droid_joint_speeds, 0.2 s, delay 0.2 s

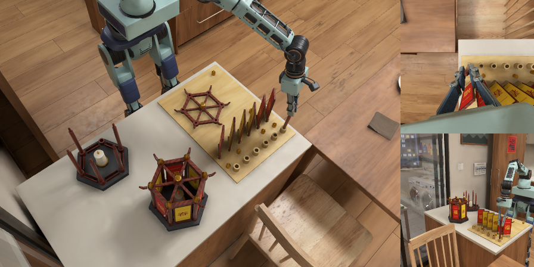R joints -7 65 20 52 -23 51 10, 741 192 163, 24 6 -97, 26 -96 0, 13. Torso joints 437. Base. Camera 1043 -599 1190, -37 37 -85, 66 75 4

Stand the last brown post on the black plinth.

[0.11, -0.21, 0.24, -0.01, -0.15, 0.27, 0.04, 0.94, 0.000, 0.000, 0.000, 0.00]
